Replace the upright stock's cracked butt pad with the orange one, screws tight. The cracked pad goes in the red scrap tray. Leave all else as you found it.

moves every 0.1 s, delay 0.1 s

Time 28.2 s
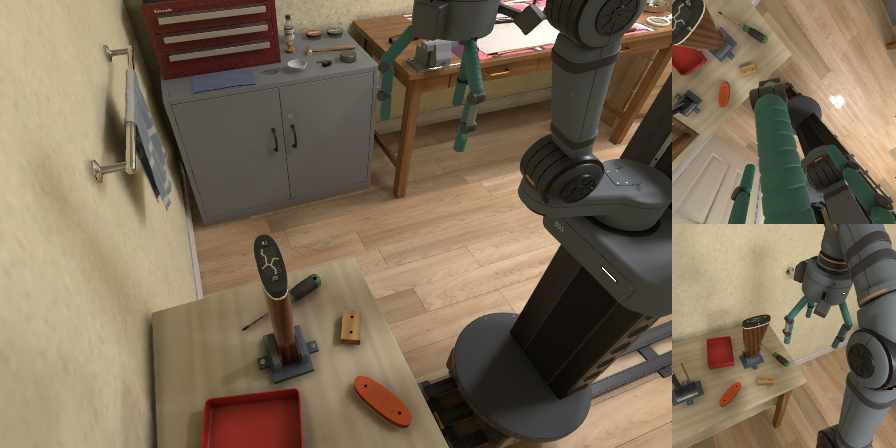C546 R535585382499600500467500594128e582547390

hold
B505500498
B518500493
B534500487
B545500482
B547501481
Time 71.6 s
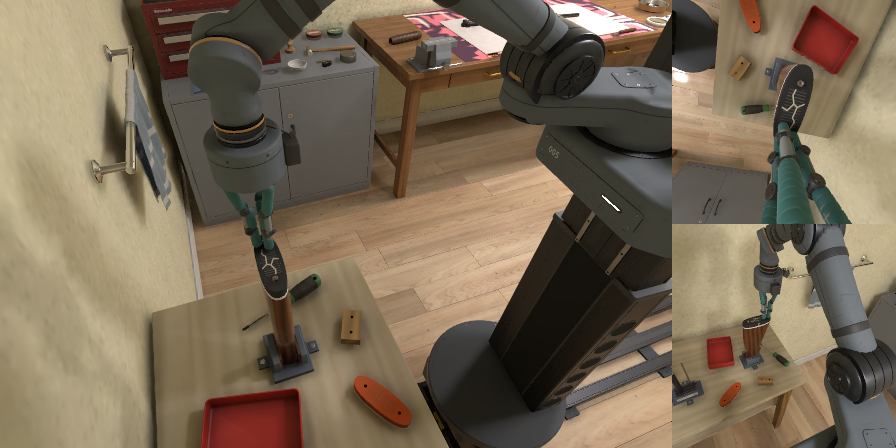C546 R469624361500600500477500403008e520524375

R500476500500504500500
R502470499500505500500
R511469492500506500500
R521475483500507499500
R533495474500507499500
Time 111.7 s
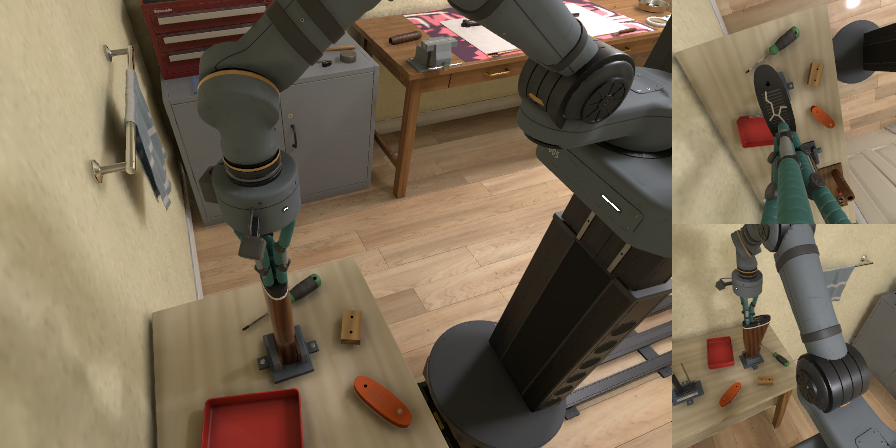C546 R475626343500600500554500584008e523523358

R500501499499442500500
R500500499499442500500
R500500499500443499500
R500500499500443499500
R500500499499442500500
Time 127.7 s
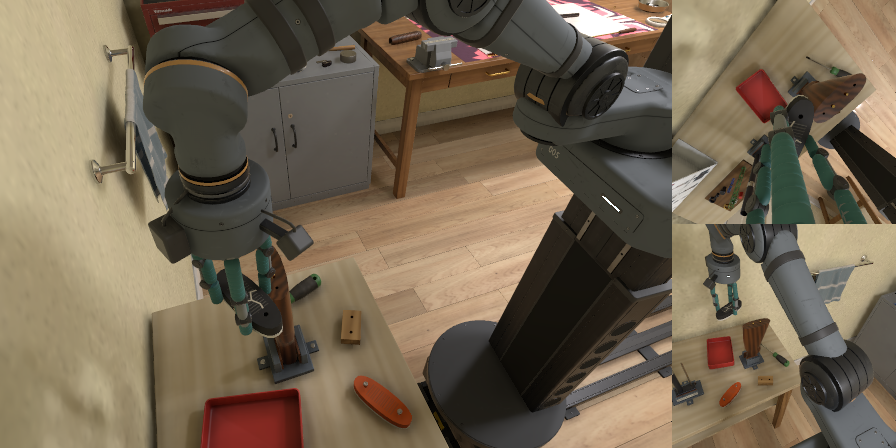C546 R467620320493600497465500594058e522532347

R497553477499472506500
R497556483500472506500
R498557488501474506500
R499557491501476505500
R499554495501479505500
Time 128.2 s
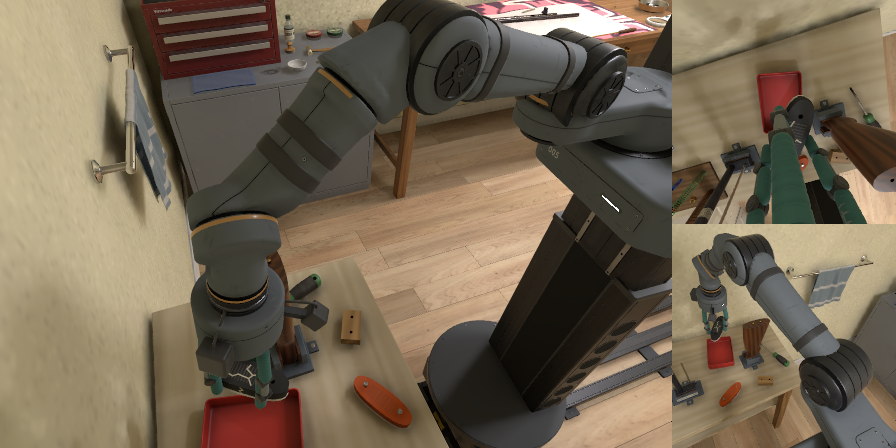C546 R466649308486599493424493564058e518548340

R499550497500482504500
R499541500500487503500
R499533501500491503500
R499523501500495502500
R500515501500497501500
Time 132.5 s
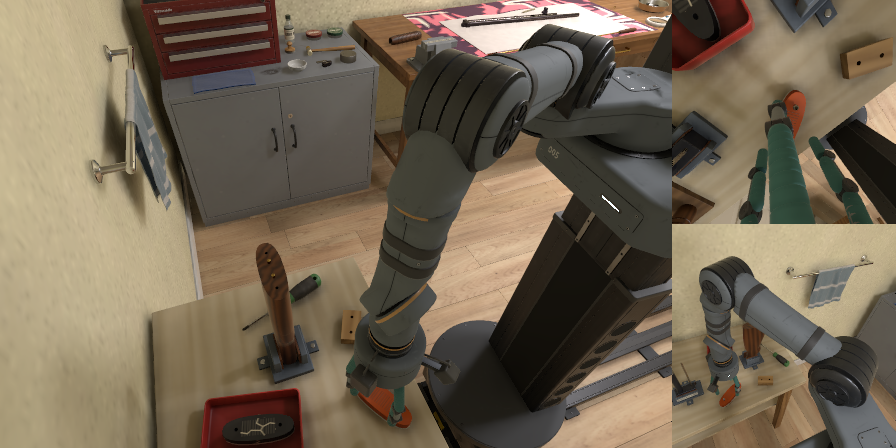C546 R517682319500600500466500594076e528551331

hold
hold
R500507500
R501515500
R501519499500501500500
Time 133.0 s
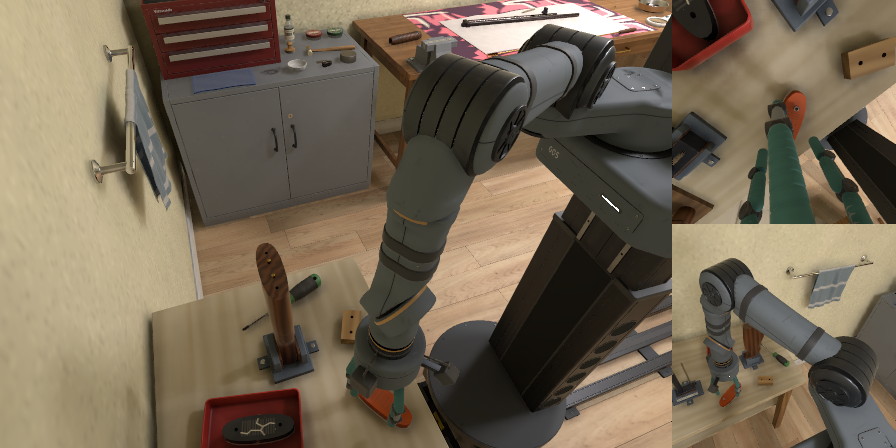C546 R518685320500600500466500594076e528554330

R500519499
R500516500
R500511500500501500479
R499506500
R500502500
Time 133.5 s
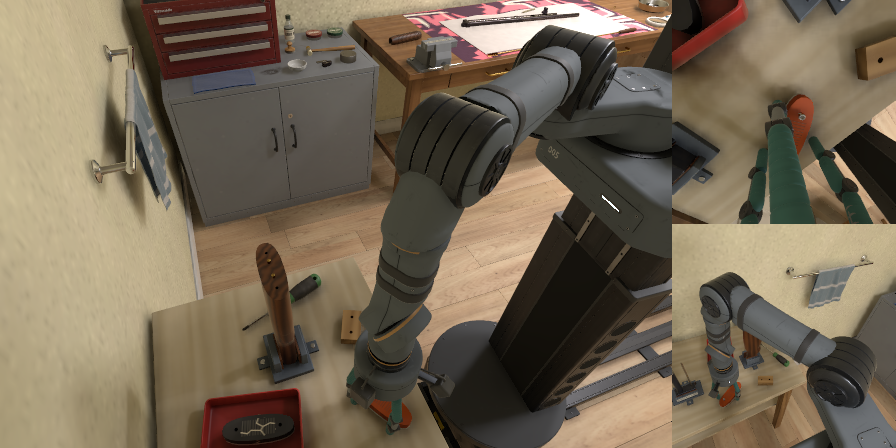C546 R518692319501600501468500595070e527562329

hold
hold
hold
hold
hold
R500500500499500500506
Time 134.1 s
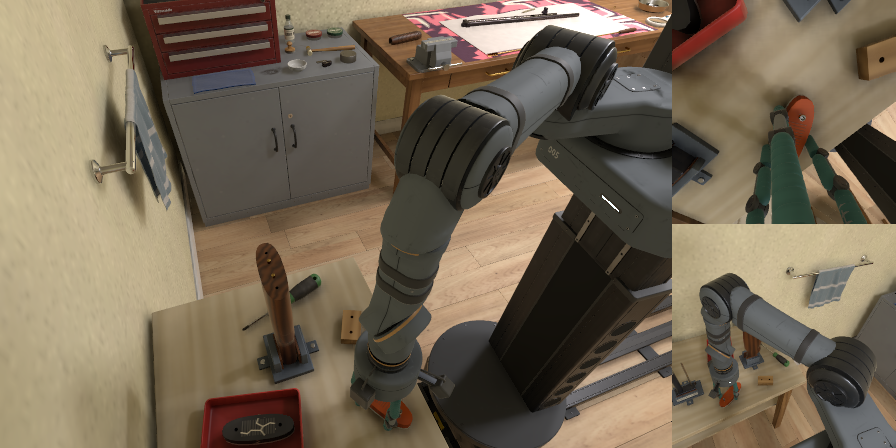C546 R518692319500600500467500595059e527561329

R500499500
R500494500
R500488500
R499478503501501500500
R496468506501502500500
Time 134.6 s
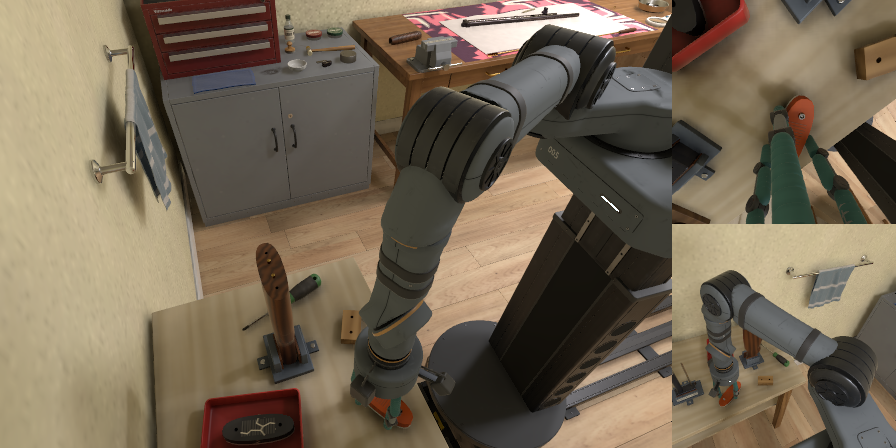C546 R518689319500600500468500595059e527556330

R492458512500505500500
R489451518500507500500
R486447523500509499500
R483446526501510499500
R481446528501511499500
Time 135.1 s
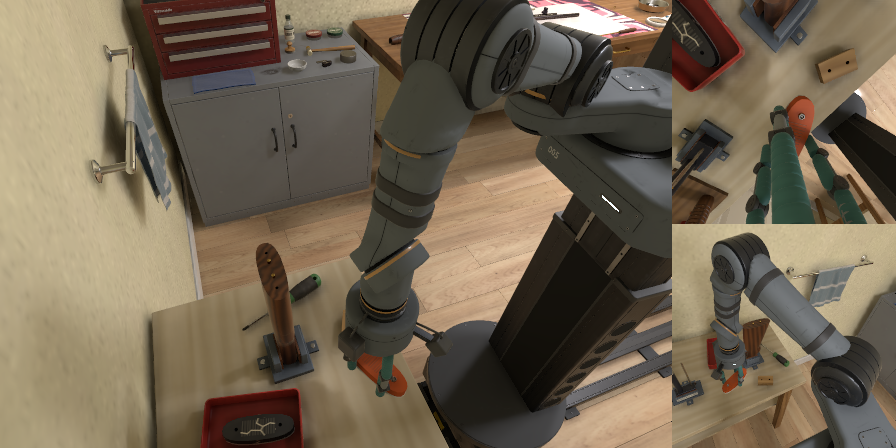C546 R512663328500600499479501598058e528532344

R480447529501512500500
R478448530501512500500
R476449530501512499500
R472450530501512499500
R469452529500511500500
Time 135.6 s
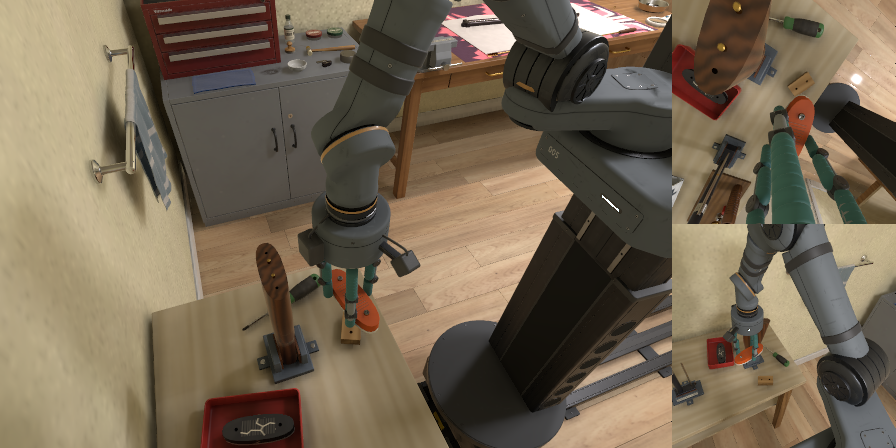C546 R501635344500600500501500600058e532514364

R464459528500510500500
R460468526501509500500
R461487516501507500500
R466506505500505500500
R477514498
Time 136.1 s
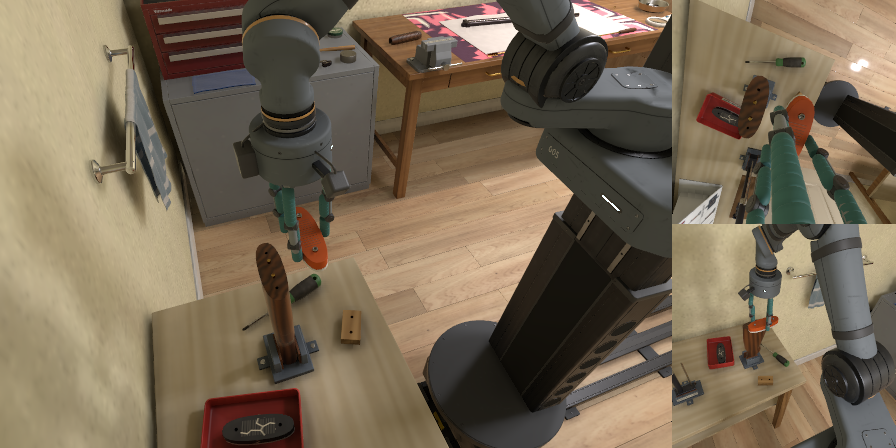C546 R482619357501600500517500598058e527516372

R487512496500501501500
R495506496
hold
R500500500
hold
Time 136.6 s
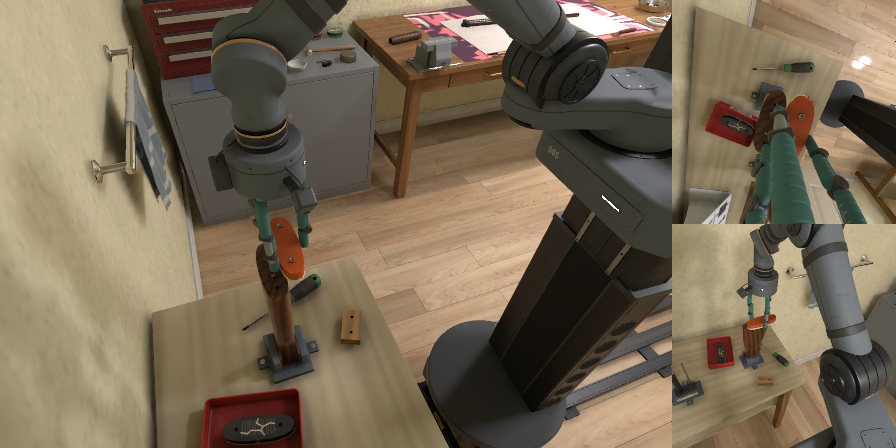C546 R477624355500600500519500598058e524519371

hold
hold
R495502497
R490504493
R487505491
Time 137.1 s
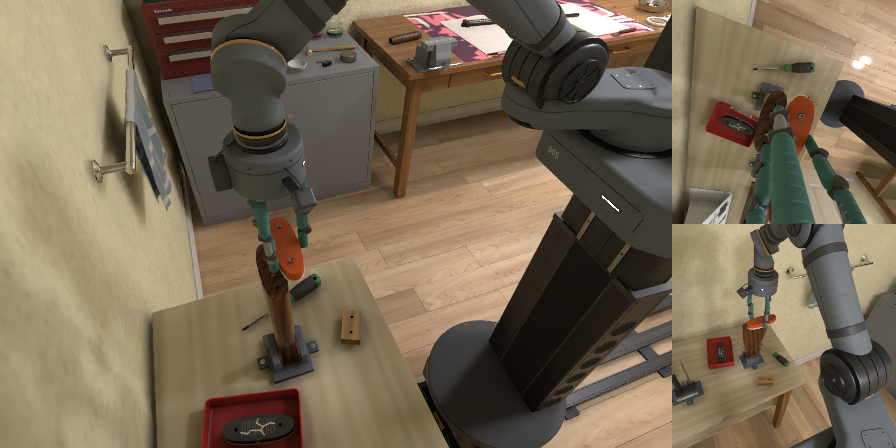C546 R475624355501600500519500598058e522522370

R487505492
R490504494500500501500
R494502496
R497501498
R499502500
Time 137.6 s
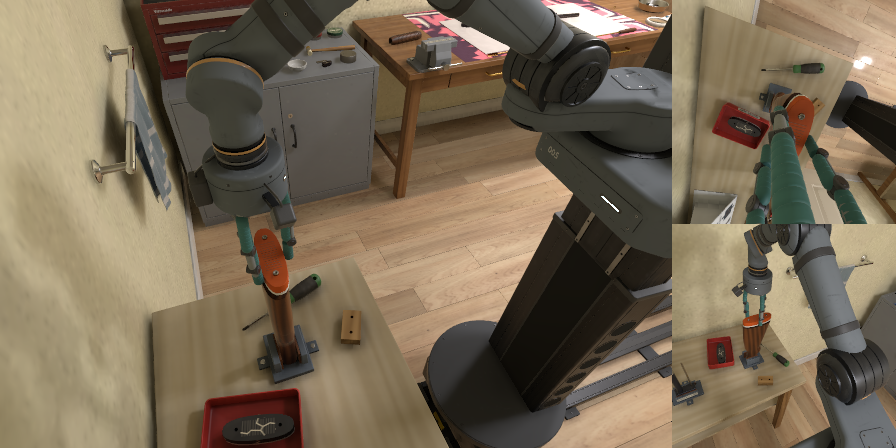C546 R470627351500600500519500598058e519526368

R500503500
R500503500
R500503500
R500503500
R500503500
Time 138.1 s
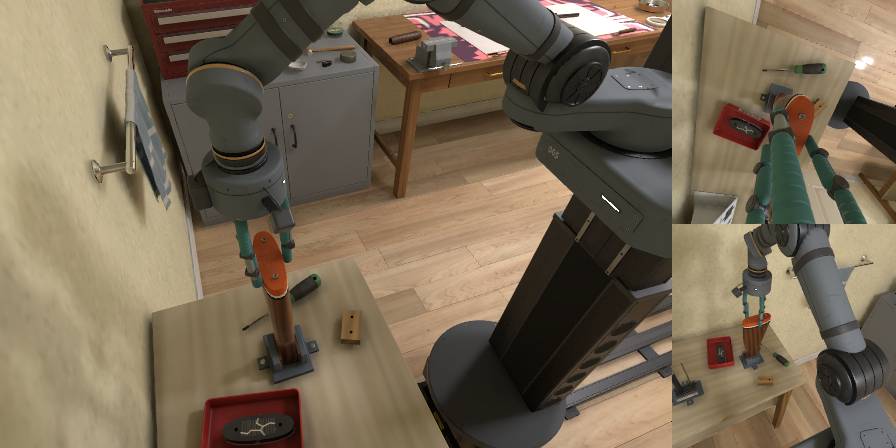C546 R470628351500600500519500598058e519527367

R500502500
R500502500
R500502500
hold
R500502500
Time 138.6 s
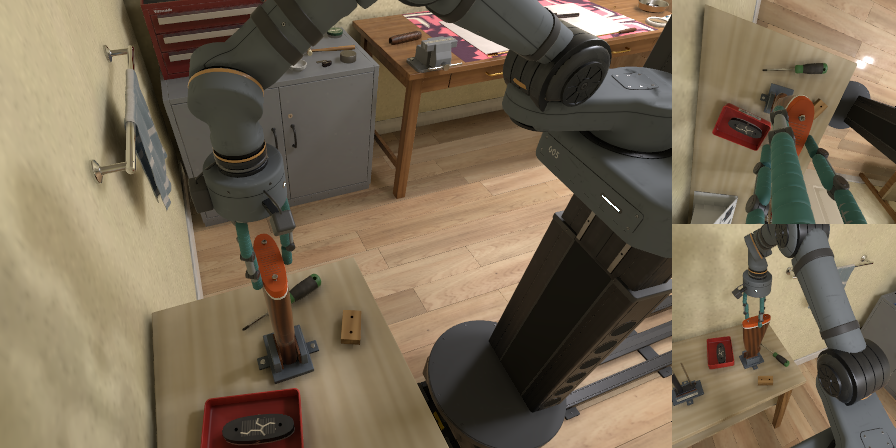C546 R470629351500600499519501598058e518527368

hold
hold
R500500500500500500500
hold
hold
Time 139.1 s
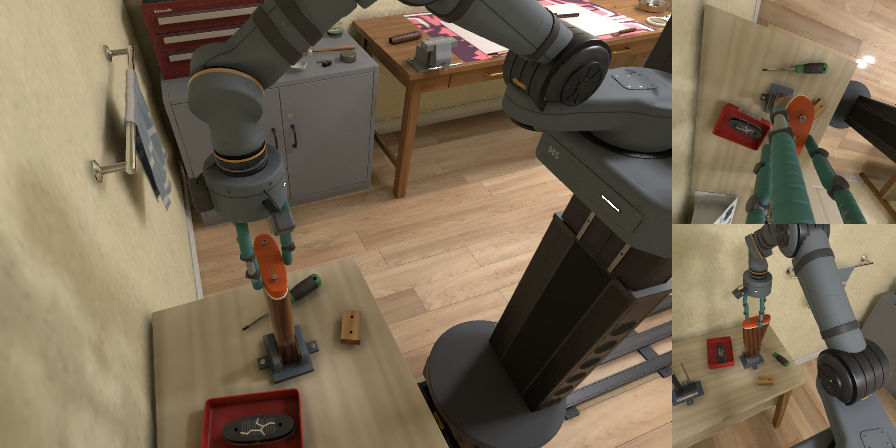C546 R470629351500600499519501598058e518527368

hold
R500500500500500500515
hold
hold
hold
hold
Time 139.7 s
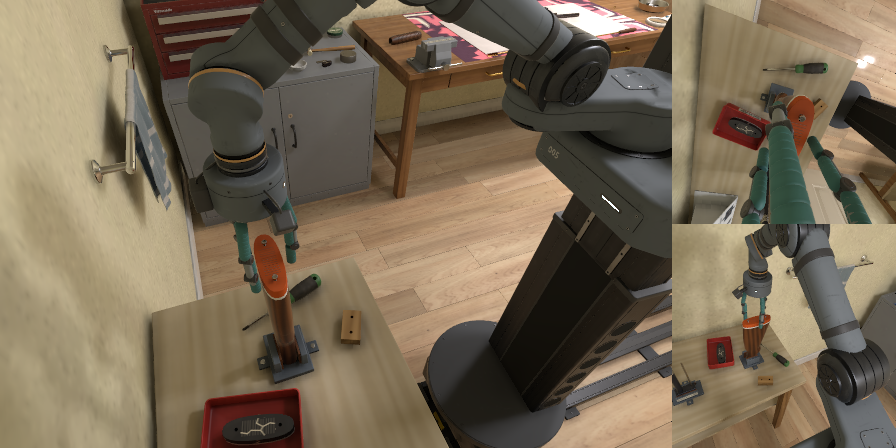C546 R470629351500600499519501598074e518527368

hold
R500497500501499500500
R500490500501497500500
R500484499501490500493
R501480499500477500500
R501477498500465500466
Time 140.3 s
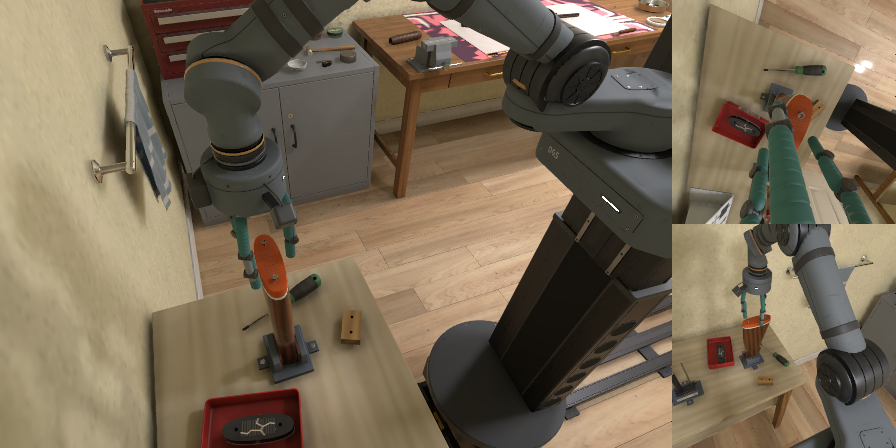C546 R470624351500600500507500600071e520525368

R502474497500456500500
R503472495500450499460
R504472495500449499464
R503472494499449499500
R503472494499449499500
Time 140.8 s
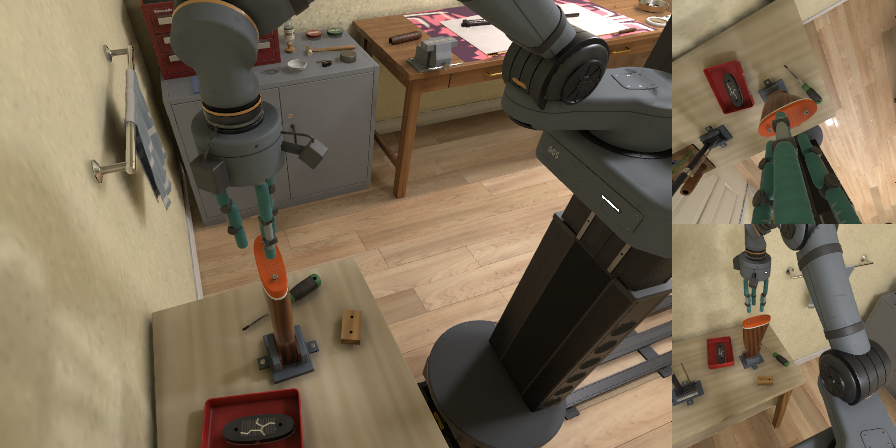C546 R471610349500600500429500570031e525520369

R504474492500448500500
R507479489500448500500
R508489488500449499500
R506509491500449499500
R503525495500449500500
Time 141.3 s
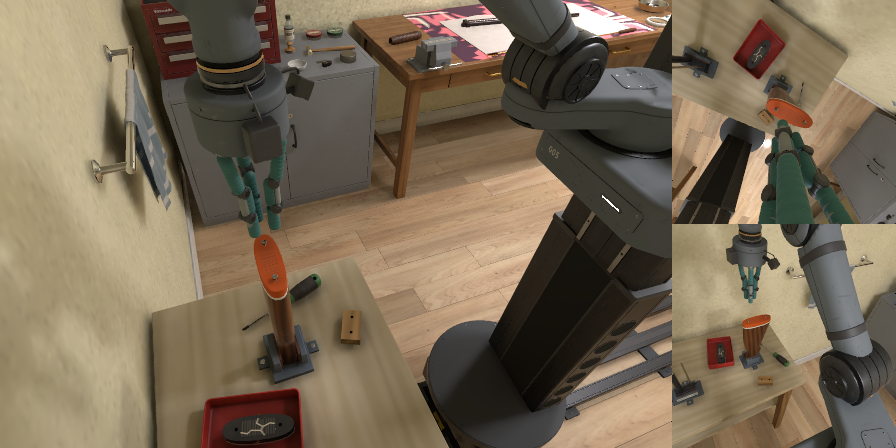C546 R474599344500600500402500481017e527518367

R501531498499449500500
R500529499499449500500
R501528499500451500500
R501525499500456500500
R501521499499464500500
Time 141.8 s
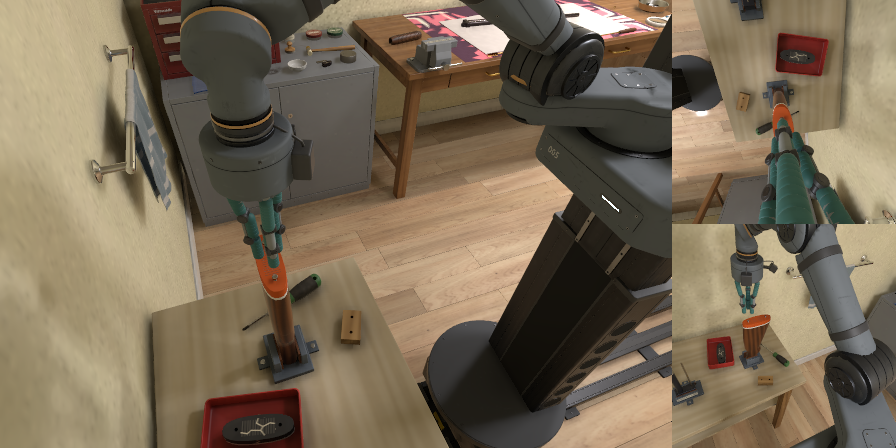C546 R475615343500600500457501410017e524523366

R500515501499473500500
R500510500500481500500
R500506500500489500500
R500503499500495500500
hold
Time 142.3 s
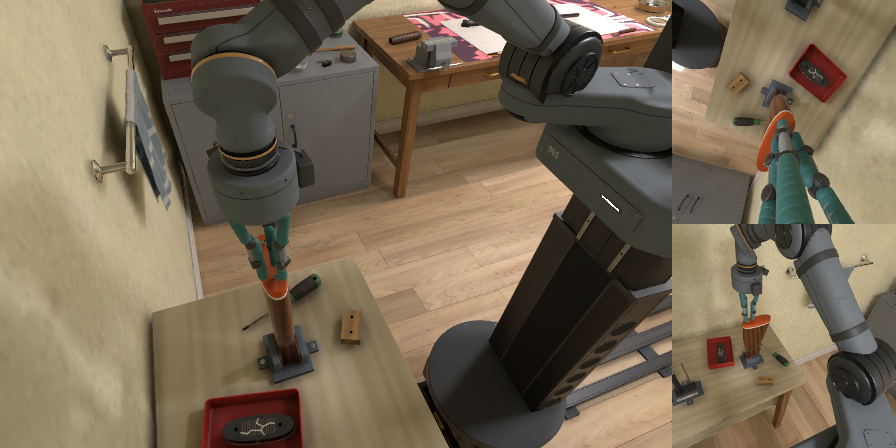C546 R475622343500600500495500400017e523525366

hold
hold
R500501501
R499503502
R499505502
R500505501
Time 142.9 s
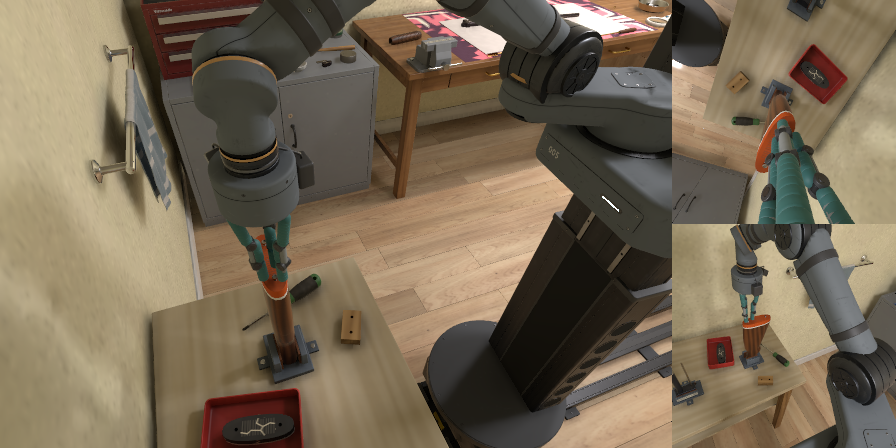C546 R475623343500600500496500400017e523526366

R501505500
R500505499
R500506500
R500506500
R500506500
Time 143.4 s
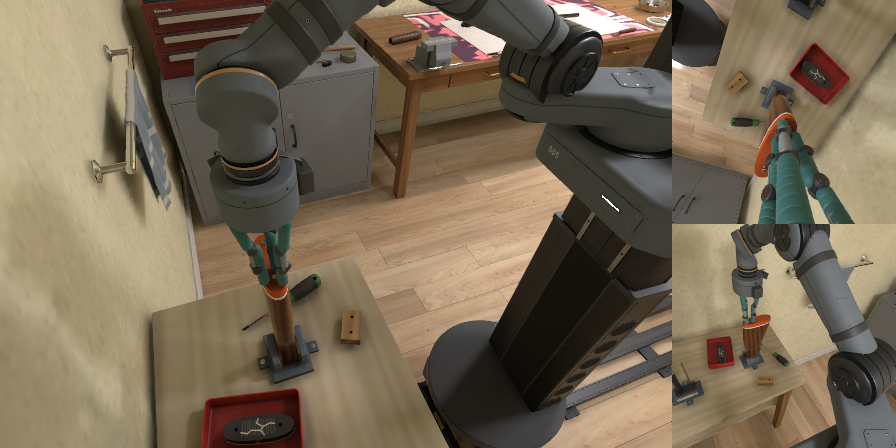C546 R475626343500600500496500400017e522527366

R500500500
hold
hold
hold
hold
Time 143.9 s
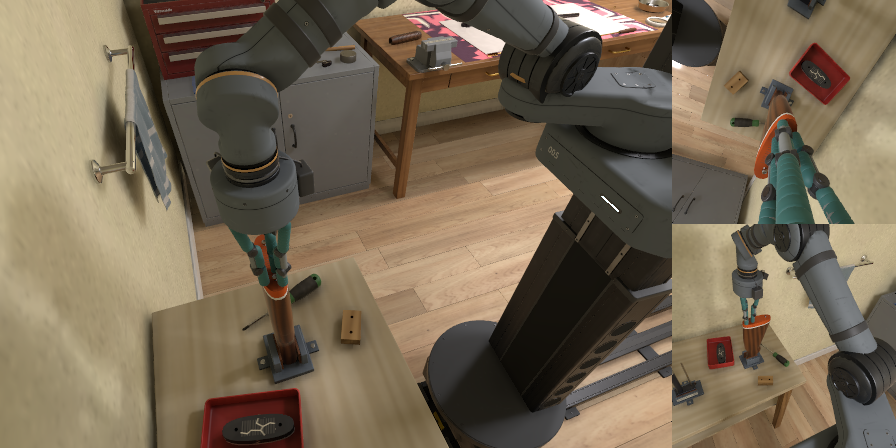C546 R475626343500600500496500400017e522527366

hold
R500499499500500500497
R501498499500500500483
R501498499500501500500
R500500500500506500500
R500500500500526501500
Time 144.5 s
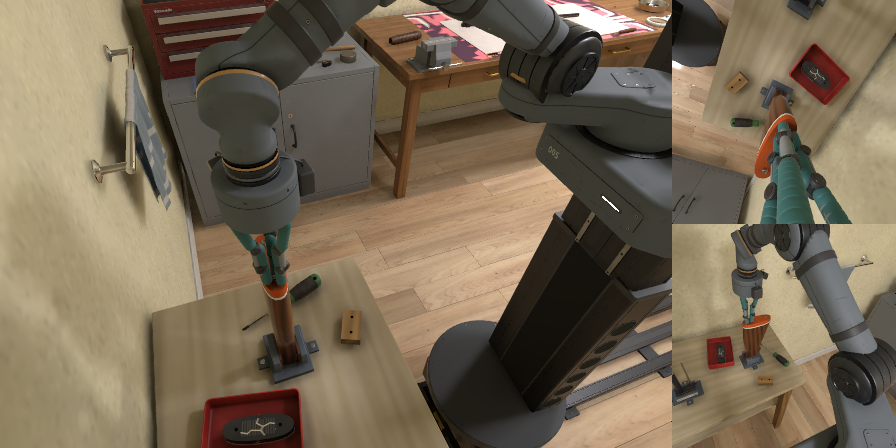C546 R475625343500600500494500400009e522527366

R500500500500547501500
R500500500500556500500
R500500500500558500500
R500500500500558500500
R500500500500559500500
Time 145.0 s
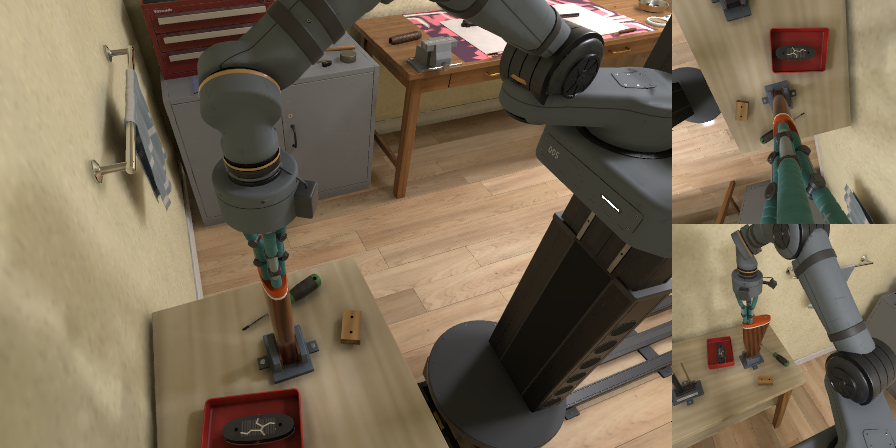C546 R475625343499600500418499443008e523525365

R500500500500559500500
R500500500500558500500
R500500500500558500500
R500500500500558500500
R500500500500558500500
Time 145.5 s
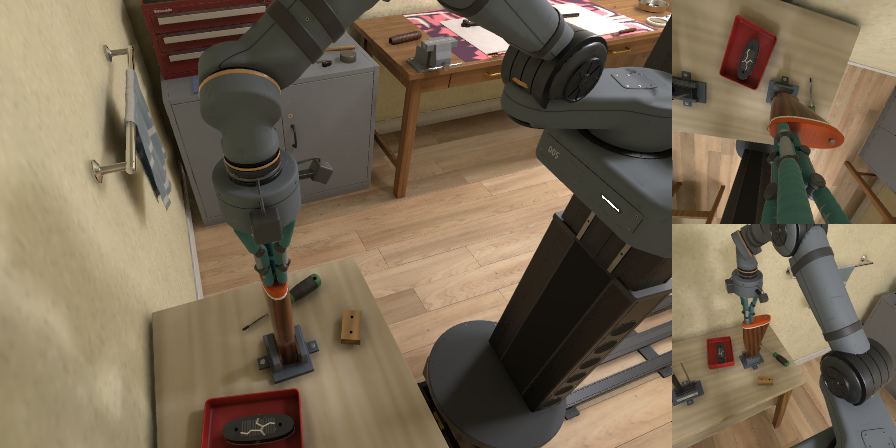C546 R475625343500600500412500547008e523524364

R500500500500559500500
R500500500500559500500
R500500500500558500500
R500500500500558500500
R500500500500559500500
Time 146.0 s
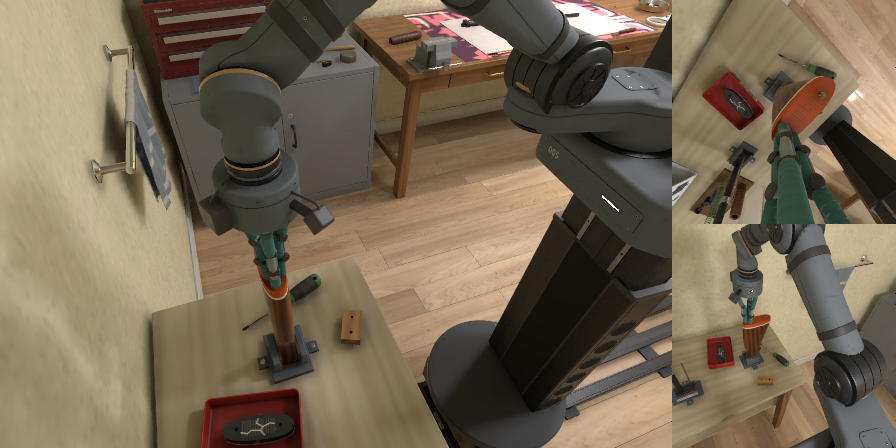C546 R475625343500600500501500600008e523523362

R500500500500559500500
R500500500501558500500
R500500500501558500500
R500500500500558500500
R500500500500558500500
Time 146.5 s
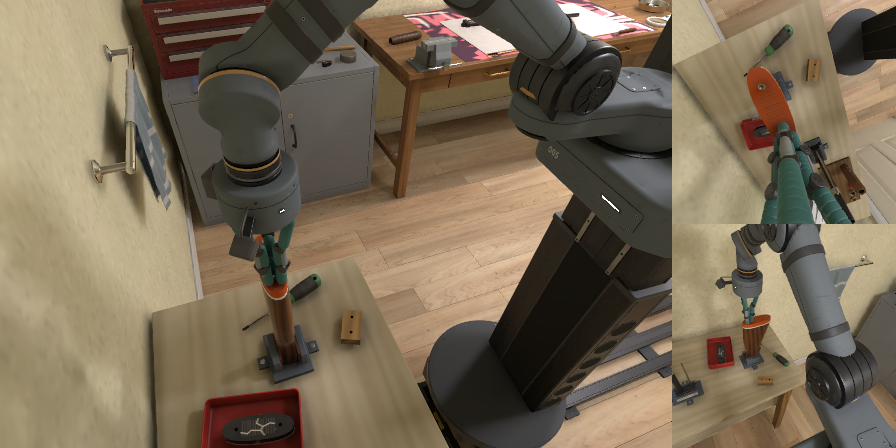C546 R475625343500600500590500544008e523522360

R500500500500559500500e500500499
R500500500500559500500
R500500500500558500500
R500500500501558500500
R500500500501555500500
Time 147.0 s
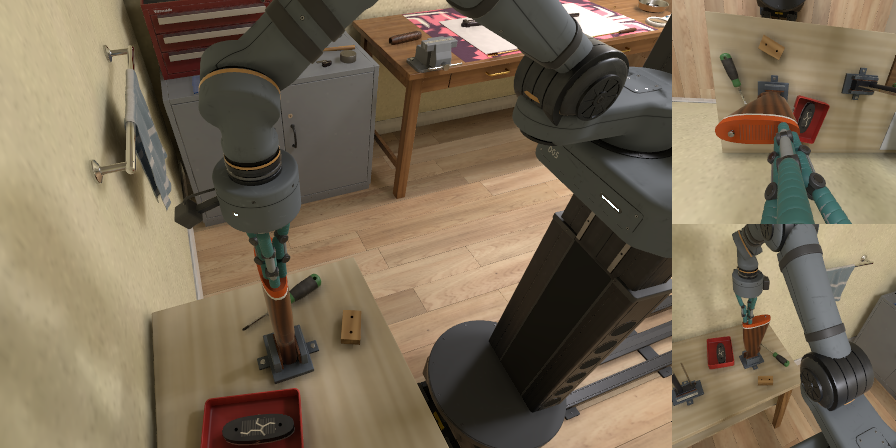C546 R475626343500600499580500440008e524522358

R500500500500540500500
R500500500500523500500
R500500500500515499500
R500500500500514499500
R500500500500513500500
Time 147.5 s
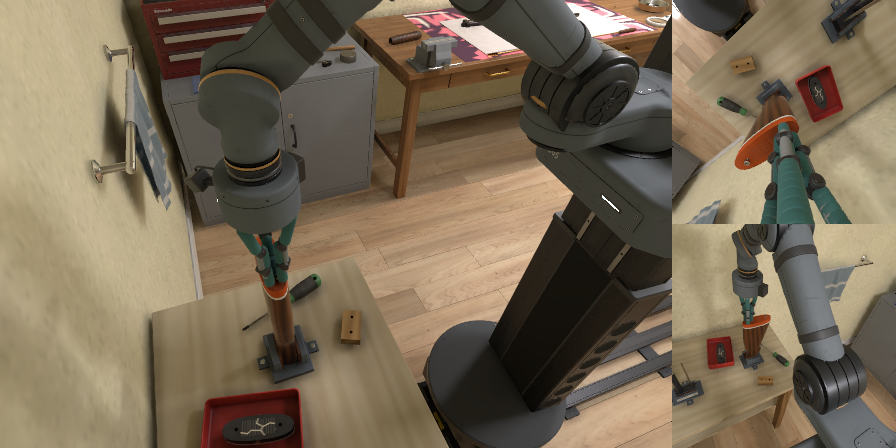C546 R475626343500600499534499406008e524522357

R500500500500513501500
R500500500500514500500
R499500499501514500500e501503493
R499500499501510500500e504504490
R500500499
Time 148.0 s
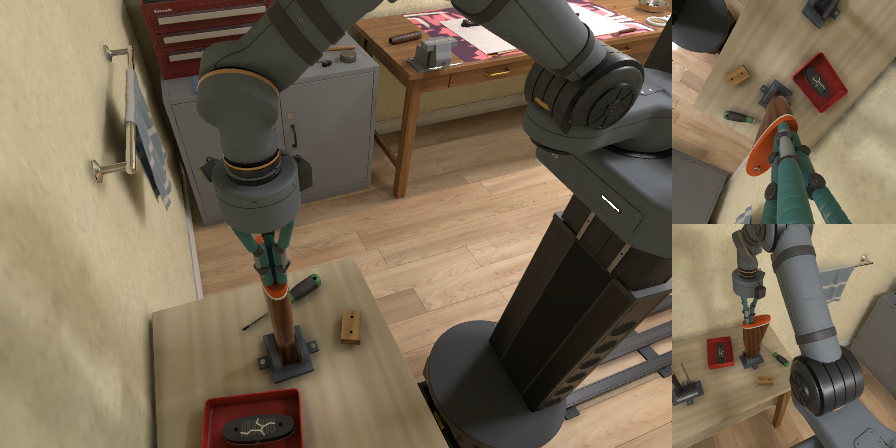C546 R475626343500600500510500400008e525523355

hold
R500500500499500500500
hold
hold
R500499499500476500510
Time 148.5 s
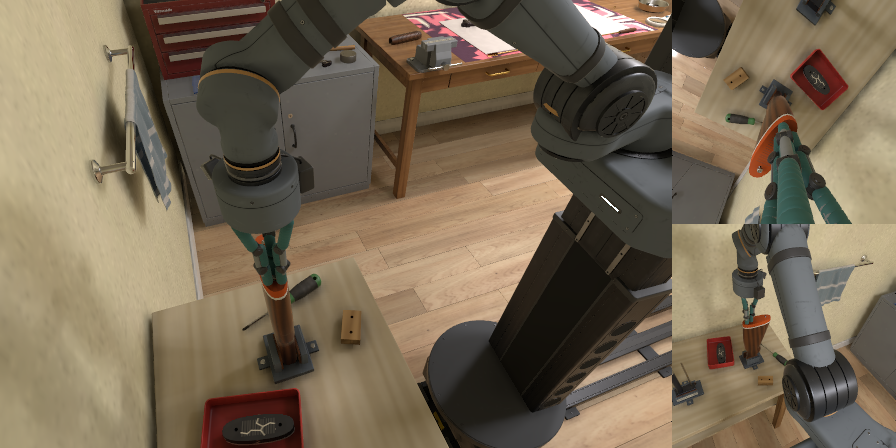C546 R475626343500600499507499400008e525523355

R500499499500451500506
R499499500500442500500
R500500501500442500500
R500500500499442500500
R500500500499442500500
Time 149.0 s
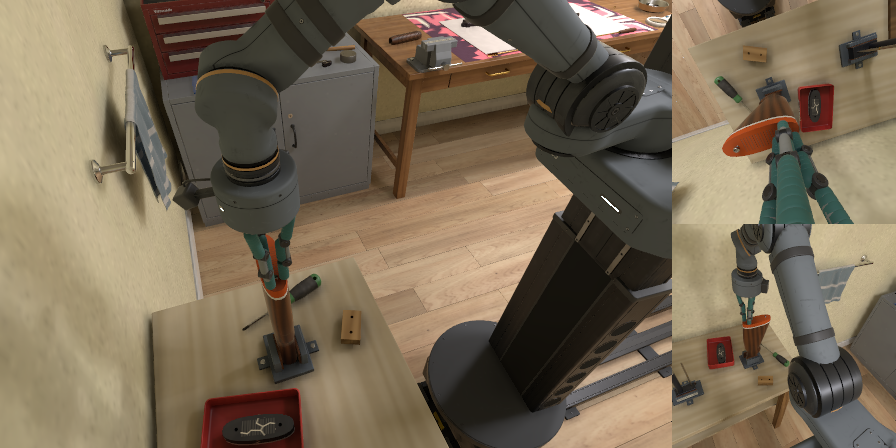C546 R475625343500600500583500444014e524522357

R500500500500442500500
R500500500500442500500
R500500500499442500500
R500500501499442500500
R500500501499442500500
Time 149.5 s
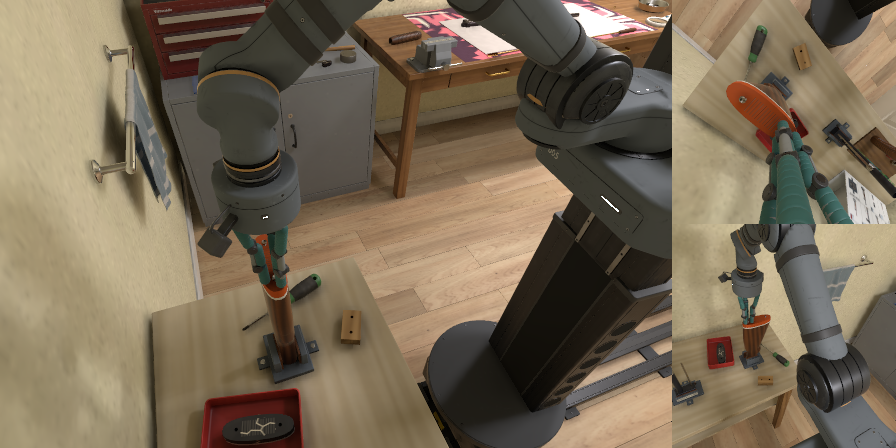C546 R475625343500600500588500548014e523522359

R499500500500442500500
R499500499500442500500
R500500499500442500500
R500500501499442499500
R500500501499442499500
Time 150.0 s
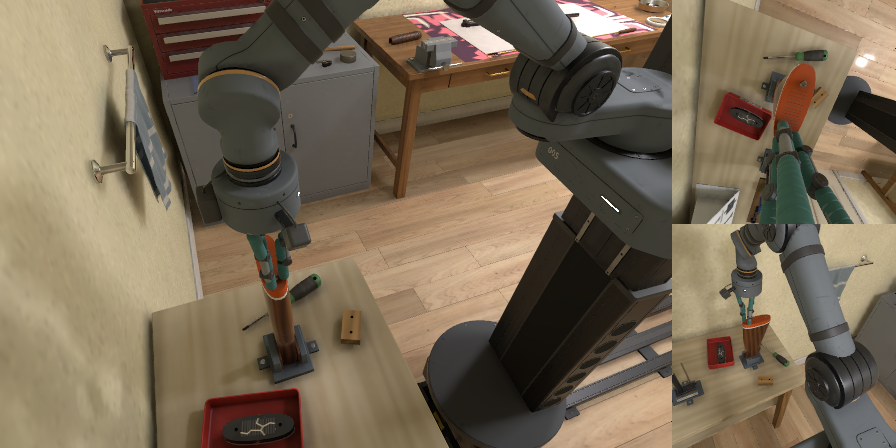C546 R475625343499600500498500600014e523523361

R500500500500442500500
R500500499500442500500
R501500500500442500500
R500500501499442500500
R500500501499442500500
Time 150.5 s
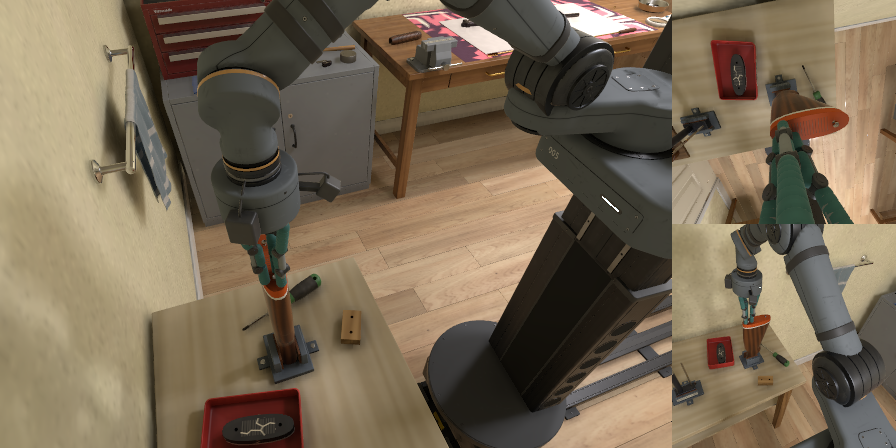C546 R475625343499600500410499545014e523523363

R500500500500443500500
R500500499500442500500
R500500500500442500500
R500500500500442500500
R500500501500442500500
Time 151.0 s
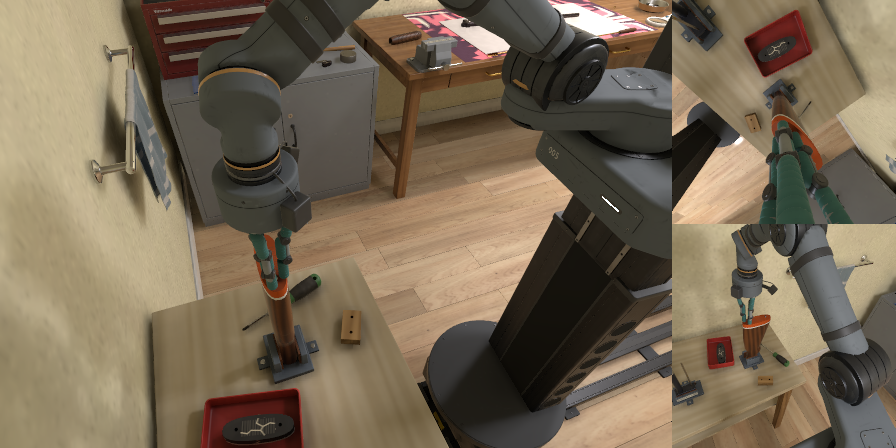C546 R475625343499600500419499442014e523524364

R500500500500442500500
R500500500500446500486
R500501500500467500500
R500501500500494500500
R500501500500524500500
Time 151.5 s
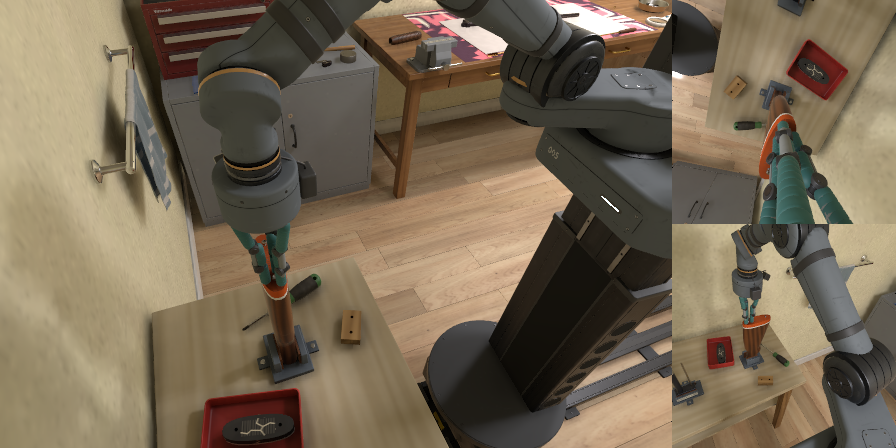C546 R475625343500600500488500401009e523525365

R500501500500546500500
R500500500500556500500
R500500500500558500500
R500500500500558500500
R500500500500558499500
